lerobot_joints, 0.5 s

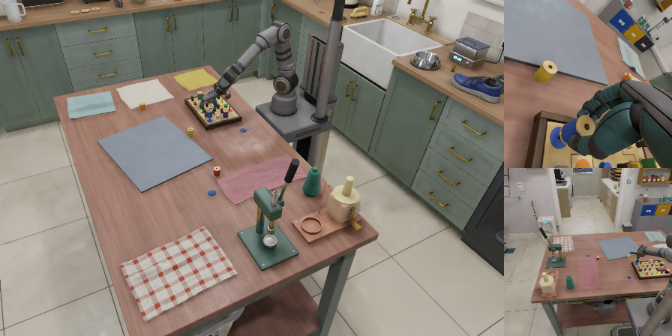R joints 59 7 69 118 -49 40 73, 481 -6 85, -1 0 -100, 84 -54 -1, 21, tips 12 22 104, 20 55 105, 6 56 104. Torso joints 523. Base. Camera 1108 1440 1084, -39 -65 -65, -87 49 4
{"j1.pos": 59.4, "j2.pos": 6.6, "j3.pos": 68.8, "j4.pos": 118.3, "j5.pos": -48.6, "j6.pos": 40.0, "j7.pos": 73.3, "grip.pos": 26, "thumb_x.pos": 12.4, "thumb_y.pos": 22.1, "thumb_z.pos": 104.1, "index_x.pos": 20.0, "index_y.pos": 55.0, "index_z.pos": 104.9, "middle_x.pos": 5.6, "middle_y.pos": 56.3, "middle_z.pos": 104.5, "t1.pos": 522.8, "forward.pos": 0.0, "left.pos": 0.0, "turn_left.pos": 0.0}

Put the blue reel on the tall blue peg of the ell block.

{"j1.pos": 56.8, "j2.pos": 9.0, "j3.pos": 66.8, "j4.pos": 119.4, "j5.pos": -53.3, "j6.pos": 39.8, "j7.pos": 77.6, "grip.pos": 7, "thumb_x.pos": 13.4, "thumb_y.pos": 31.4, "thumb_z.pos": 102.0, "index_x.pos": 19.1, "index_y.pos": 49.8, "index_z.pos": 103.5, "middle_x.pos": 5.6, "middle_y.pos": 52.9, "middle_z.pos": 103.0, "t1.pos": 522.8, "forward.pos": 0.0, "left.pos": 0.0, "turn_left.pos": 0.0}
